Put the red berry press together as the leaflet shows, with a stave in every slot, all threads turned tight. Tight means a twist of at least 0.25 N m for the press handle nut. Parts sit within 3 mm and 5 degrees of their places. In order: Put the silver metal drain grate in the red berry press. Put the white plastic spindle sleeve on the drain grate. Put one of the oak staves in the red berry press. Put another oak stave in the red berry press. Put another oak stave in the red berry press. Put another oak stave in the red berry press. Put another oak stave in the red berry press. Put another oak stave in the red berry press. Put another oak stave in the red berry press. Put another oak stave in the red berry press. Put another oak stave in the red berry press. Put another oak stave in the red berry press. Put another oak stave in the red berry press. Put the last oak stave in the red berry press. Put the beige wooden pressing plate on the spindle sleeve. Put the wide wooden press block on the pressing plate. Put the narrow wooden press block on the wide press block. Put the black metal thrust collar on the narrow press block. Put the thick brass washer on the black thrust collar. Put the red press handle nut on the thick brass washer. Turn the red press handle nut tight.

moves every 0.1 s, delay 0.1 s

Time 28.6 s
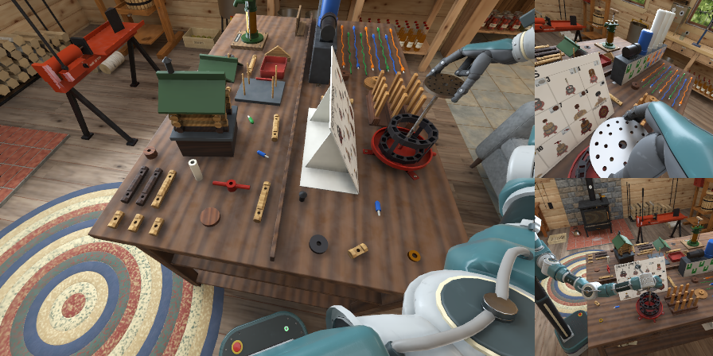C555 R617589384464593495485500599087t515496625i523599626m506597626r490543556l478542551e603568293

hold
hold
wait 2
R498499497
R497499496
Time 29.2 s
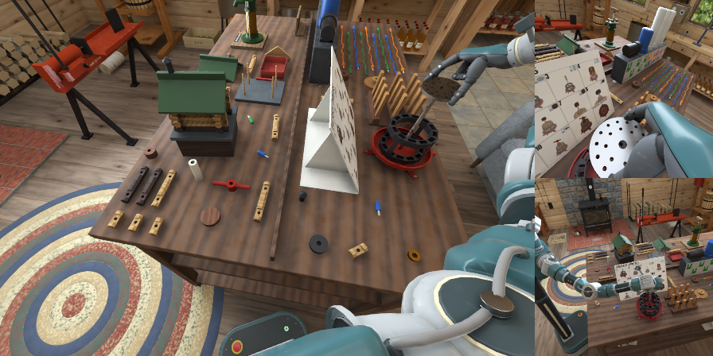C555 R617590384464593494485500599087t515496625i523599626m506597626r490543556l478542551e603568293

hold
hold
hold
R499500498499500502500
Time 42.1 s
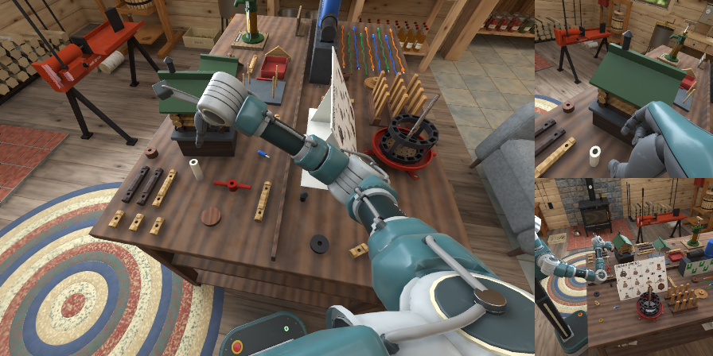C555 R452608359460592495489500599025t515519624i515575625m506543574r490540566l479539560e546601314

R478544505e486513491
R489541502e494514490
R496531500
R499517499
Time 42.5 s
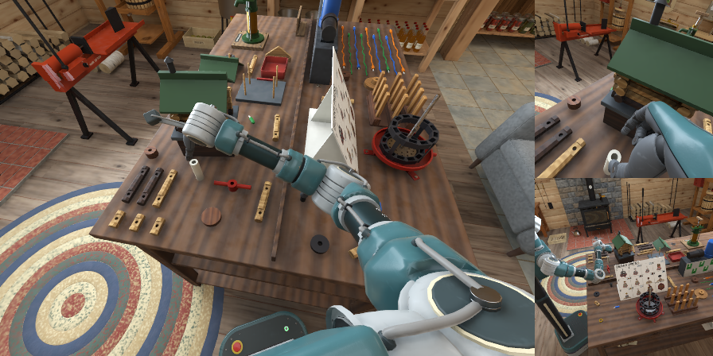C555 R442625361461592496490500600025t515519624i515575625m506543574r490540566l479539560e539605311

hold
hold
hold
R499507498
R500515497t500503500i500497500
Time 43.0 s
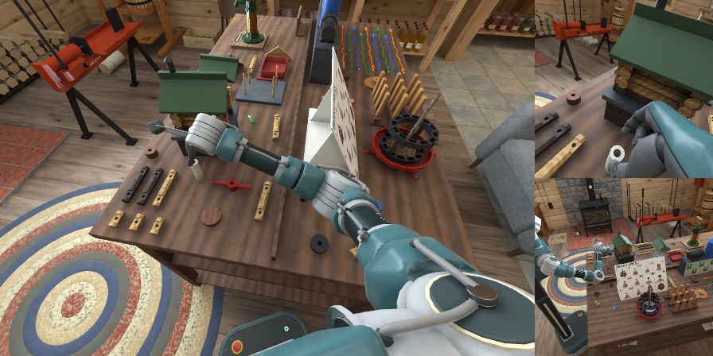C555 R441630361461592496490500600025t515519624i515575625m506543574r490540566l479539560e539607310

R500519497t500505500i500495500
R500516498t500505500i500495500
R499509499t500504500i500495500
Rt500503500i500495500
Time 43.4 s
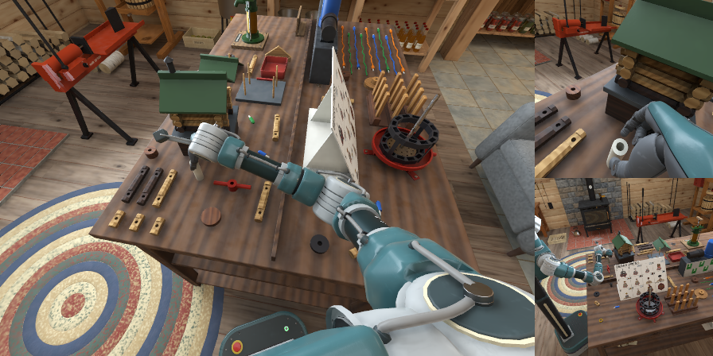C555 R441636361461592496490500600019t515523624i515571625m506543574r490540566l479539560e539610308

Rt500503500i500495500
Rt500504500i500495500
Ri500495500
Rt500504500i500495500
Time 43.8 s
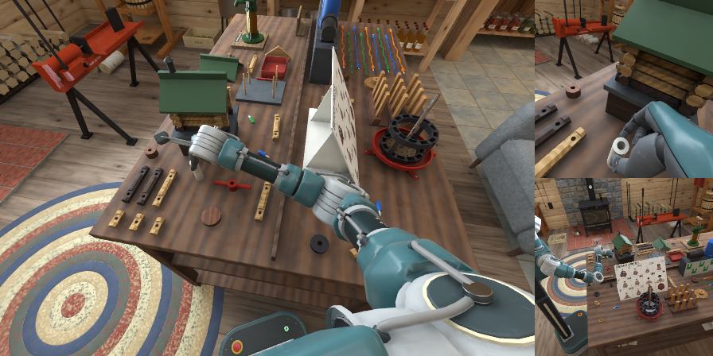C555 R441637361461592496490500600013t515527624i515566626m506543574r490540566l479539560e539610307

Rt500502500i500497499
Rt500508498i501491497m500500498r500500498l500500498
Rt501515496i502485495m500500497r500500497
Rt501517495i502484495m500500497l501500497
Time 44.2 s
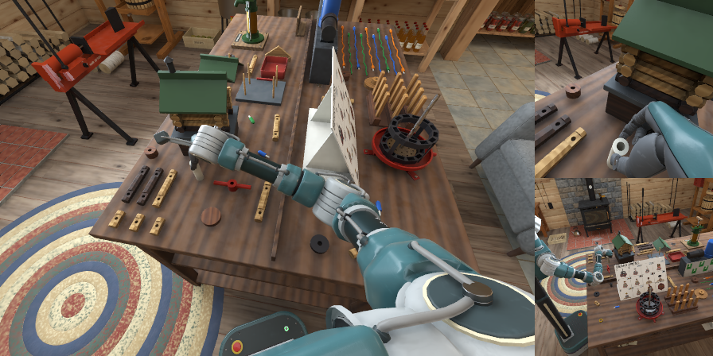C555 R441637361461592496490500600011t515528625i515563625m506543574r490540566l479539559e539610307

Rt502518495i503483495m500500497r500500497
Rm500500497r500500497l501501497
R500491498m500500497r500500497
R500477498i502483494m500500497r500500497l500500498
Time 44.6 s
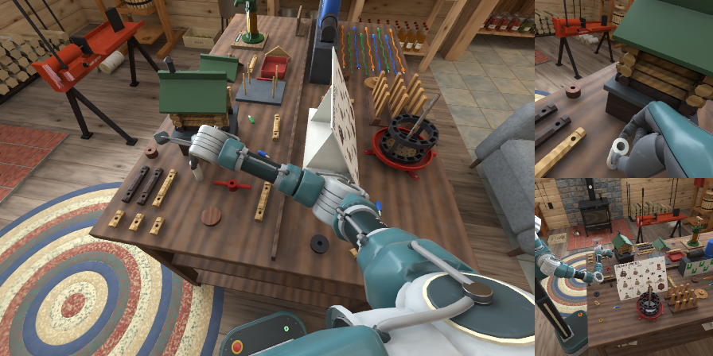C555 R441637361461592496490500600009t515529624i516562626m506544570r490540562l479540556e539610307

R499461499m500500497r500500497l500500498
R499451499e495480516
R499445499m500500497r500501498l500501498e494477517
R499443499e492475517
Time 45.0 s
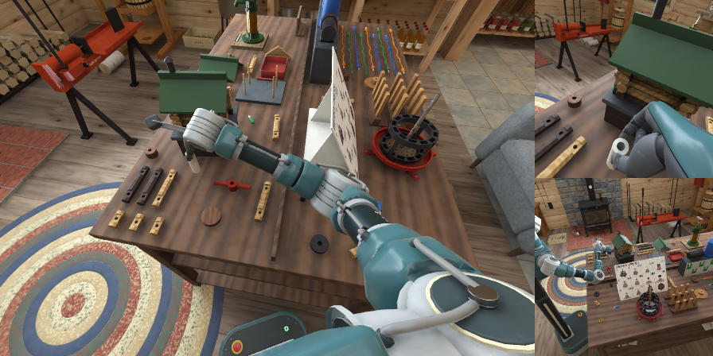C555 R441623360461592496490500600009t515529624i515562626m506544566r490540559l479540553e538605311

R499444499
R499444499m500501498r500501499l500501499
R500444499
R503444498
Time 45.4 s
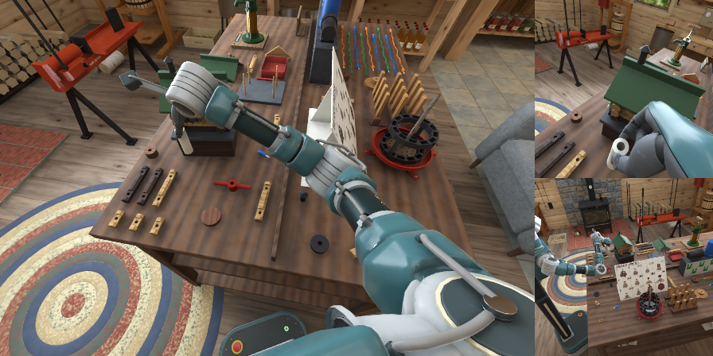C555 R441600361461592496490500600009t515529624i515562626m506544564r490541557l478541552e534595318

R510446496r499501499l500500499
R520450495e506474511
R532459493e518481508
R543469492e527490504
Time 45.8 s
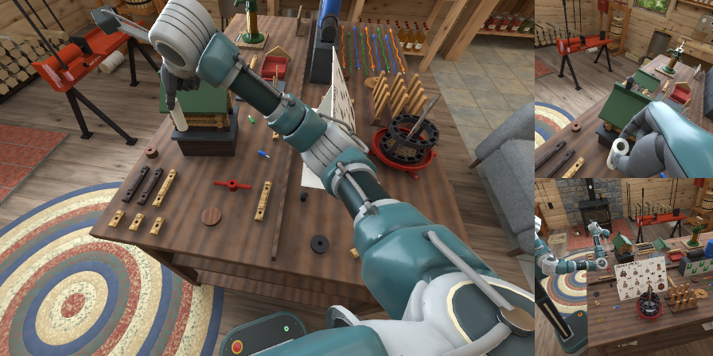C555 R446578360461592496490500600010t515529624i515562626m506545563r490542556l478542551e533584323

R549479491e534496501
R552485492e544494499
R553490494e558487496
R554491497e562483492
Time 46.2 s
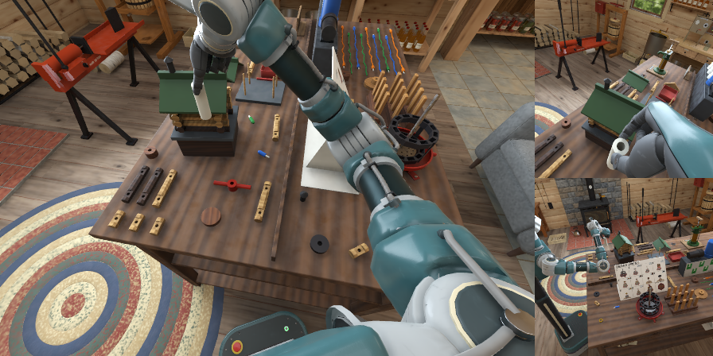C555 R466568357461592497490500600010t515529624i515562626m506545563r490542556l478542551e547580324

R554493499e556491487
R554494502
R553495506
R553496509
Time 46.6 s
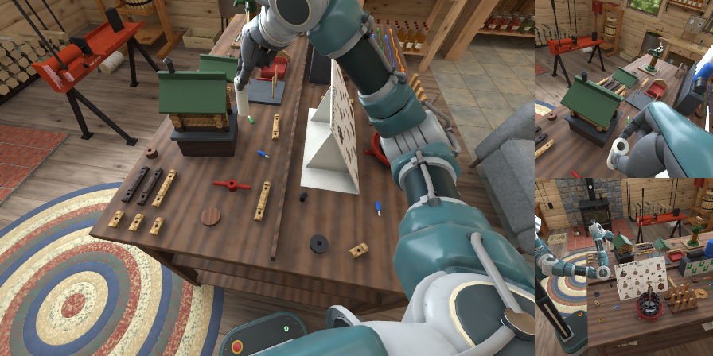C555 R488565357461592497490500600010t515529624i515562626m506545563r490542556l478542551e570576319

R553497510
R554496511
R554496511
R553496510
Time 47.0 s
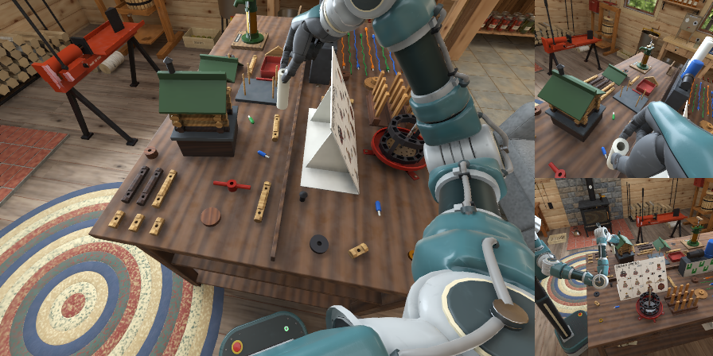C555 R511563361461592496490500600010t515529624i515562626m506545563r490542556l478542551e586576309

R553497510
R553497510
R553496510
R553496510
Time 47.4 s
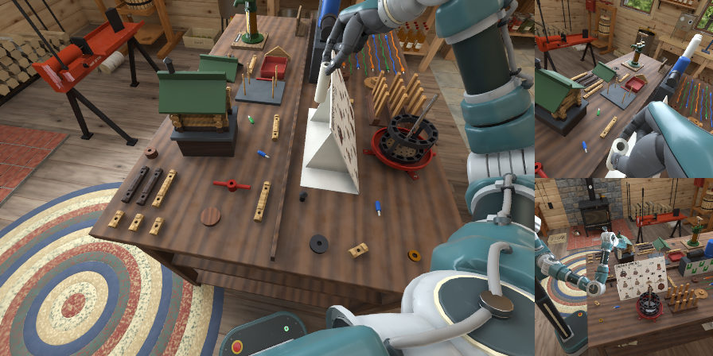C555 R534562366461592496490500600010t515529624i515562626m506545563r490542556l478542551e598573299

R553496510
R553496510
R553496511
R553497511
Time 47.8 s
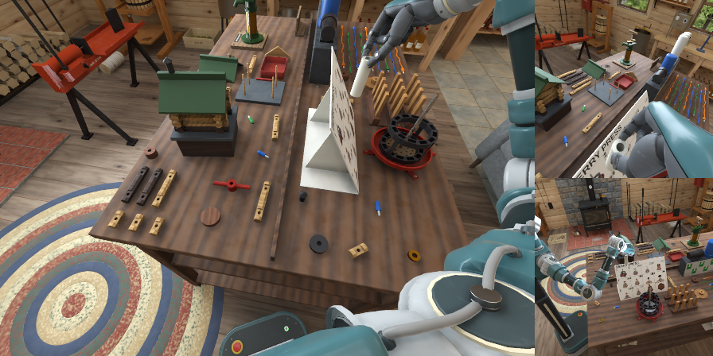C555 R557561371461592496490500600010t515529624i515562626m506545563r490542556l478542551e605570291

R553497510500501499500
R554496510
R553496510
R553497510
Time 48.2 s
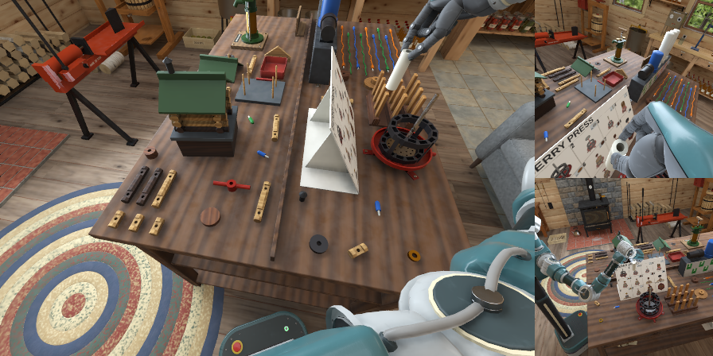C555 R580560376461592496491500600010t515529624i515562626m506545563r490542556l478542551e607566289

R553497510
R553497510
R550504509
R545516508
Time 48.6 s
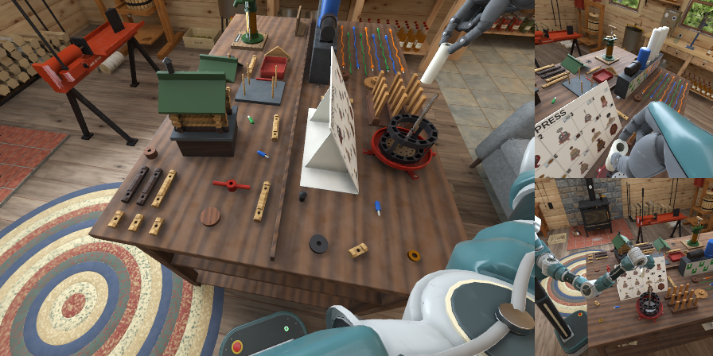C555 R603559381461592496491500600010t515529624i515562626m506545563r490542556l478542551e604561295

R533525505
R517528502
R505522499
R500510498
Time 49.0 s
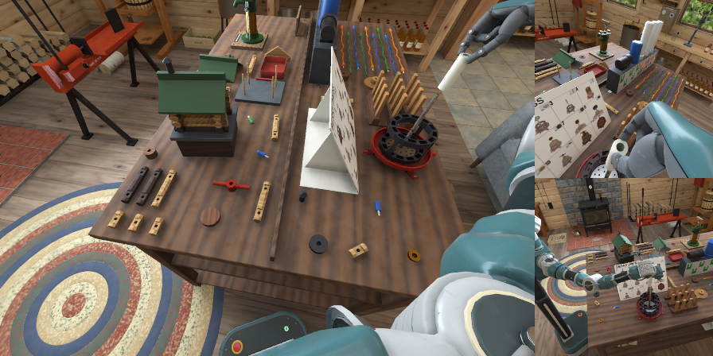C555 R617568384461592496491501600010t515529624i515562626m506545563r490542556l478542551e601557298

hold
hold
hold
hold
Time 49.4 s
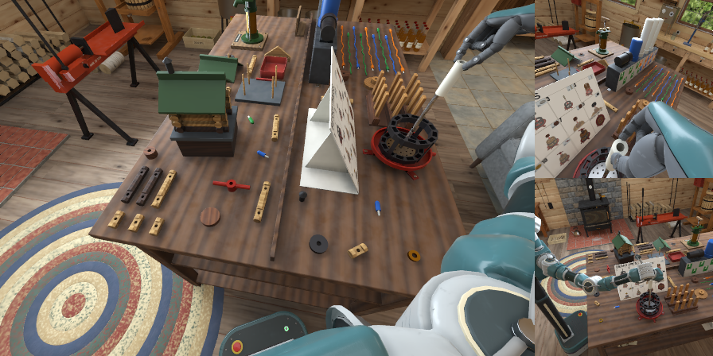C555 R618571384462592496491500600010t515529624i515562626m506545563r490542556l478542551e602559297

hold
R497500497
hold
hold
hold
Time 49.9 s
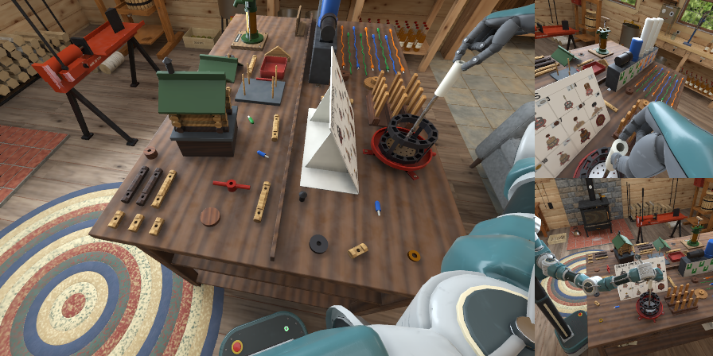C555 R618571384462592496491501600010t515529624i515562626m506545563r490542556l478542551e602559297

R498499499502500500500
R497500501503500499500
Rt501518494i503484494r500501500
R498501499
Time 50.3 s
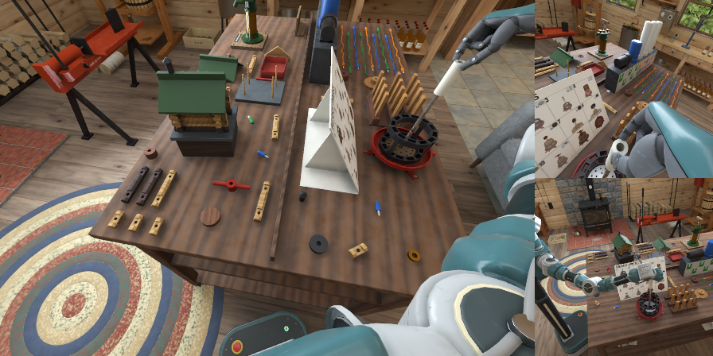C555 R617571385463593498491498600010t515529624i515562625m506545563r490542556l478542551e602560297

R499502498501500500500
R499504497
R499504497
R498504497
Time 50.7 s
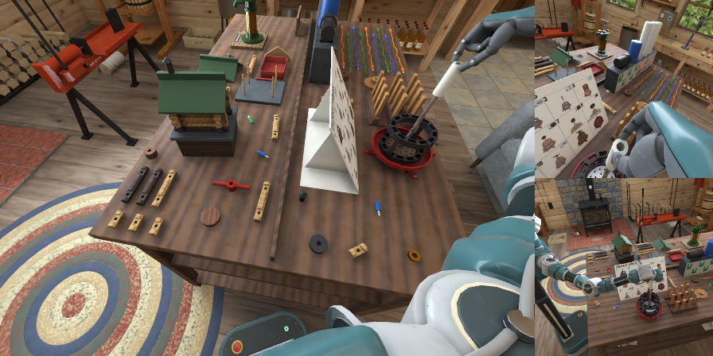C555 R618572385463593499491497600009t515529624i516563625m506545563r490543556l478542551e603561296

R498503498
hold
hold
hold
R498512497
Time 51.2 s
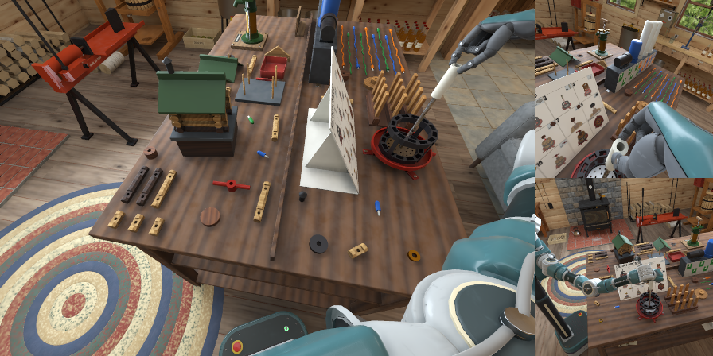C555 R617574385463593499491497600009t515529624i516563625m506545563r490543556l478542551e603562296

R498526497
R499536498
R499539498
R498541498e504515490
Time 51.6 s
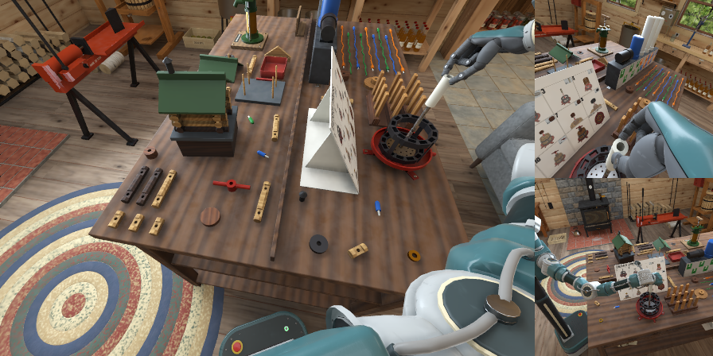C555 R617583385463593499491498600009t515529624i516563625m506545563r490543556l478542551e604567293

R498541498
R499540498
R498541498
R498541498
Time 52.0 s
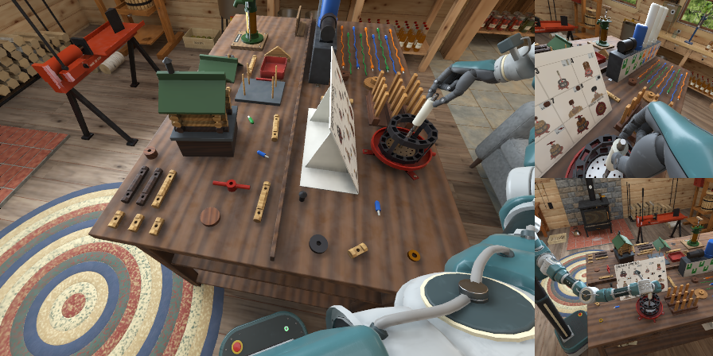C555 R617601385463593499491498600010t515529624i516562625m506545563r490543556l478542551e606573289

R499540498
R499536498
R499530498t502513496i502488496
R498522498t500504499i500496499
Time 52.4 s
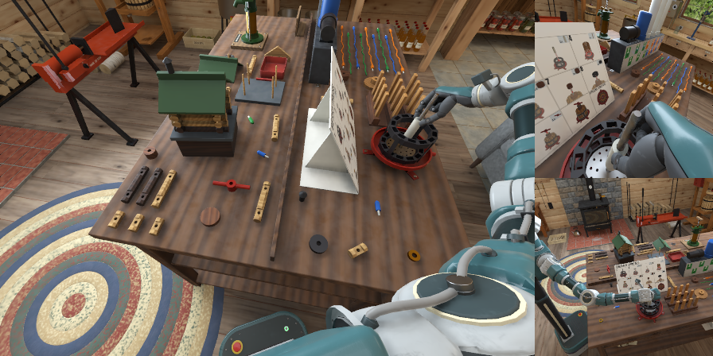C555 R617618385462593499491498600010t515529624i516562625m506545563r490543556l478542551e604580288

R498513498t500499500i500501500
R498505498t500499500i500501500
Rt500499500i500502500
Rt500498500i500502500
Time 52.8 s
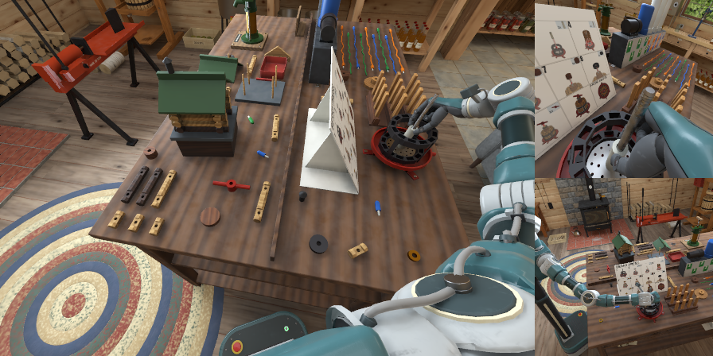C555 R617625385462593499491498600013t515527624i516564625m506545563r490543556l478542551e603582288

Rt500497500i500504500
Ri500503500
R499499497t500499500i500503500m500499504r500499502l500499501
Rm500499506r500500504l501498506
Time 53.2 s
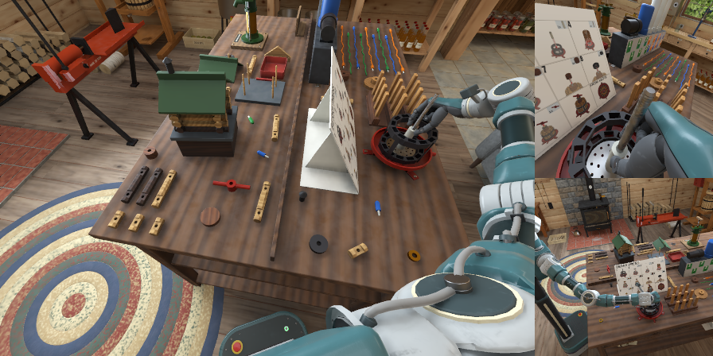C555 R617625385462593499491497600017t515524624i516568625m506545563r490543556l478542551e603582288

R499492497i499501500m500500506r500499504l500499504
R498479497m500500506r500497504l500499503
R498465497m500500505r500498504l500500502
R499455497m500499504r500499505
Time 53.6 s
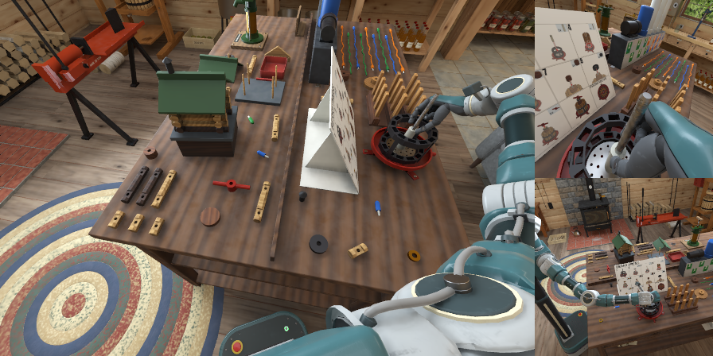C555 R617621385462593499491497600018t515524624i515569625m506544570r490541561l478540555e603581287

R499450497m500500502l501500502
R499449497l501500502
R499449497m500501501
R499448497l500500502
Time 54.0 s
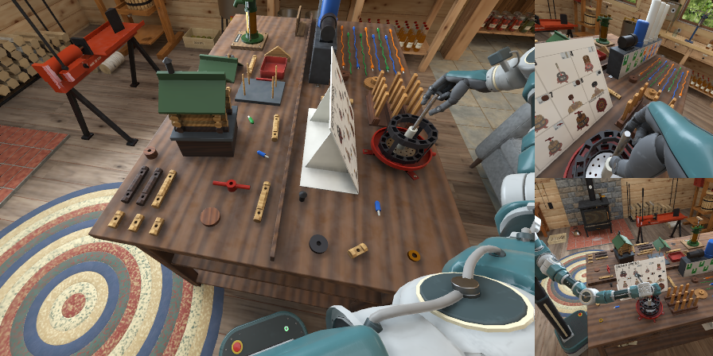C555 R617602385463593499491497600017t515524624i515569625m506543573r490540566l478540558e606574288

R496459492e504482500
R491478484e514489482
R488493478e519494469
R486500477e517497470
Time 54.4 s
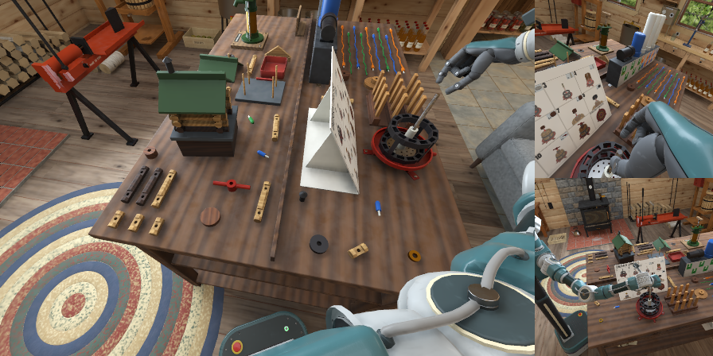C555 R616585382463593499491497600018t515524624i515569625m507544574r490540566l478540559e609567286

R486505481e511503476
R487510485e506510484
R488514486e501521488
R489514485
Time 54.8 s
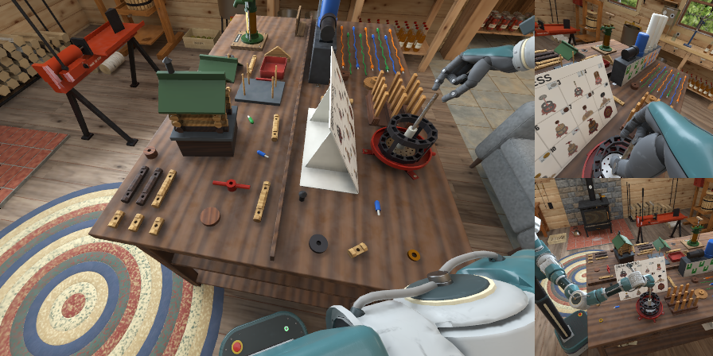C555 R611587375463593499491497600018t515524624i515569625m507544574r490540566l478540560e614568275

R487517479500499500500
R483524472
R480530467
R479530465
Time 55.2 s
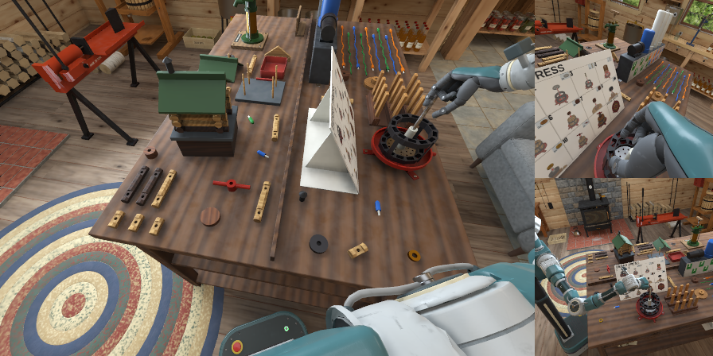C555 R606595367463593499491497600018t515524624i515569625m507544574r490540566l478540560e612582269

R482528471
R488525481
R494517491
R498508497
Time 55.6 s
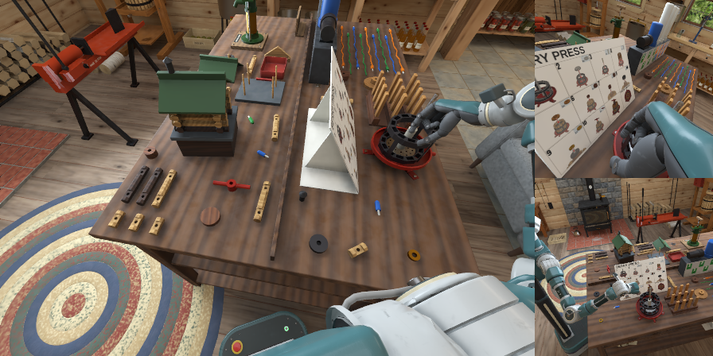C555 R599607356463593499491497600018t515524624i515569625m507544574r490540566l478540560e608597259

R499501499500500500500
hold
hold
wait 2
R500499500
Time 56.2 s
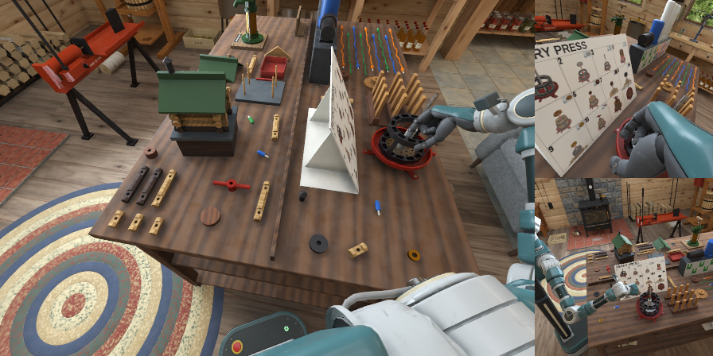C555 R598610355462593499491497600018t515524624i515569625m507544574r490540566l478540560e608598258

hold
hold
hold
B499499501
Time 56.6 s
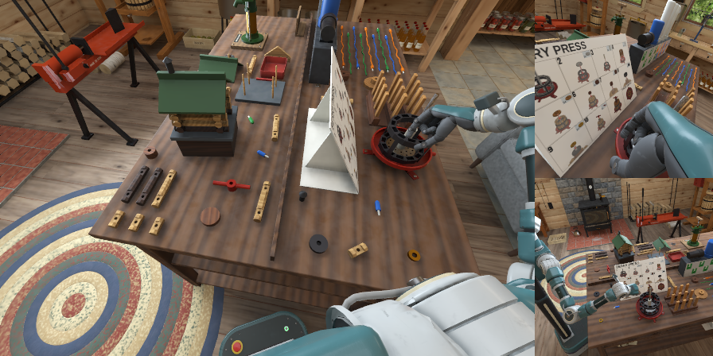C555 R599610355462593499491497600018t515524624i515569625m507544574r490540566l478540560e608598258

B497496502
B493492505
B488487508
B483482511
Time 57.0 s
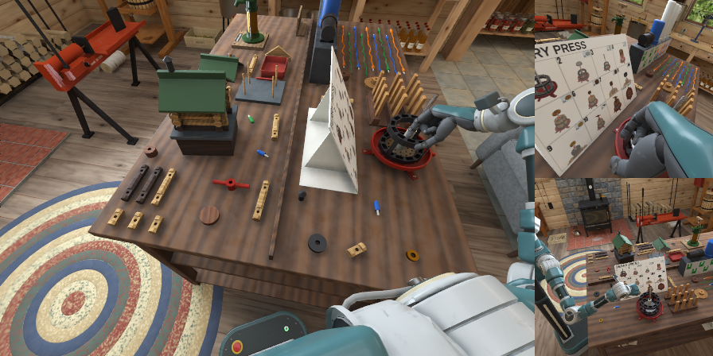C555 R599609355463593499491497600018t515524624i515569625m507544574r490540566l478540560e608598258

B480478513
B477474515
B473471517
B470467520
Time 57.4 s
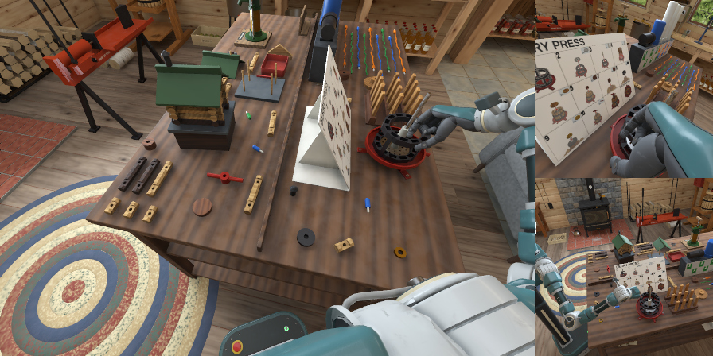C555 R599610355462593499491497600018t515524624i515569625m507544574r490540566l478540560e606598258

B467463522
B465460524
B462457526
B460455527
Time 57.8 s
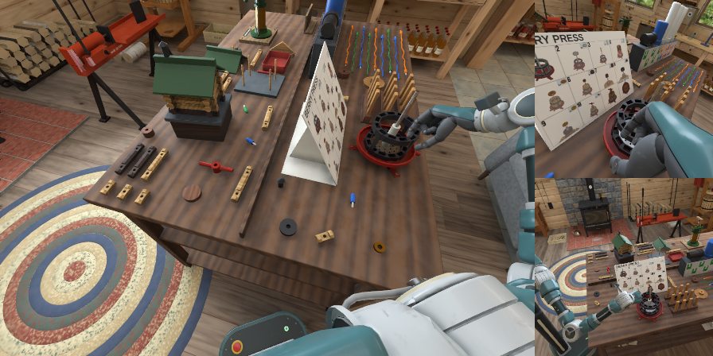C555 R599610355462593499491497600018t515524624i515569625m507544574r490540566l478540560e606598258

B458453528
B457451529
B456449531
B455448531
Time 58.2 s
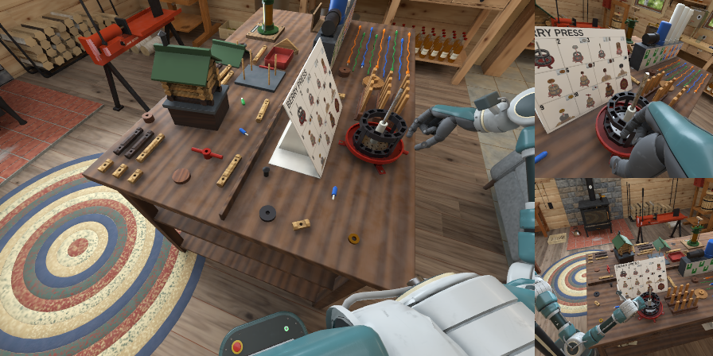C555 R599609355463593499491497600018t515524624i515569625m507544574r490540566l478540560e605598258

B454448531
B454448531
B454448532
B455448531
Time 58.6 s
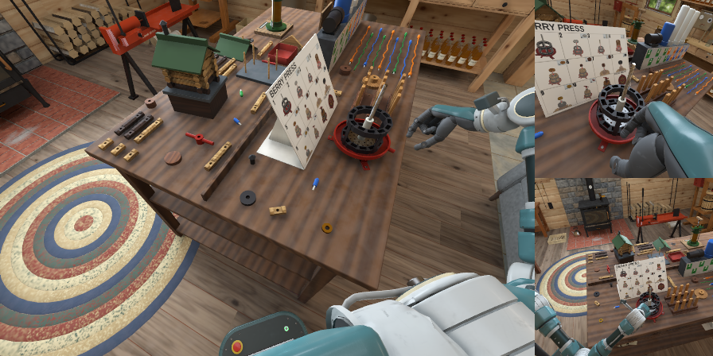C555 R599609355462593499491497600018t515524624i515569625m507544574r490540566l478540560e605598259

B456449530
B457450529
B458453529
B460455527
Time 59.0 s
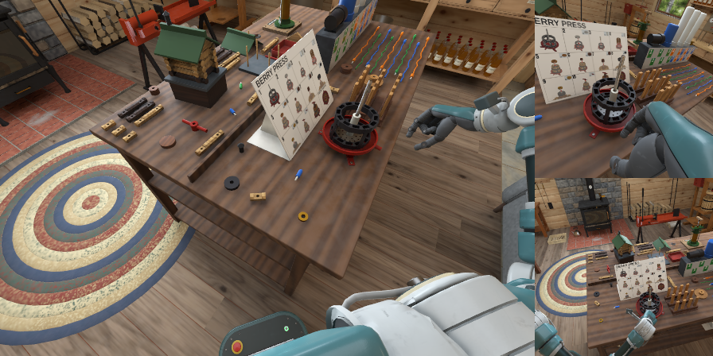C555 R599609355462593499491497600018t515524624i515569625m507544574r490540566l478540560e605598258

B462458526
B464460524
B467463522
B470466520
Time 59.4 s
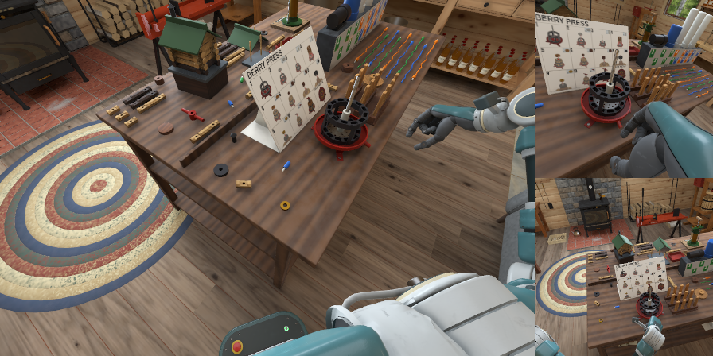C555 R599609355462593499491497600018t515524624i515569625m507544574r490540566l478540560e606598258

B474470518
B477474516
B480479513
B484483511
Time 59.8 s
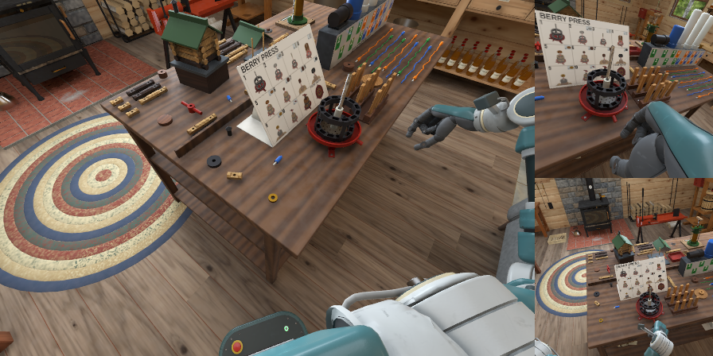C555 R598609355462593499491497600018t515524624i515569625m507544574r490540566l478540560e606598258

B488487508
B492491505
hold
B499498501
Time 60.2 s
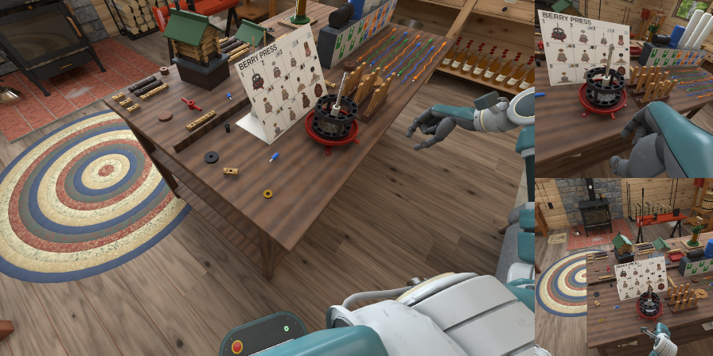C555 R598609355462593499491497600018t515524624i515569625m507544574r490540566l478540560e607598258

B500497502
B499493504
B498489506
B497484507
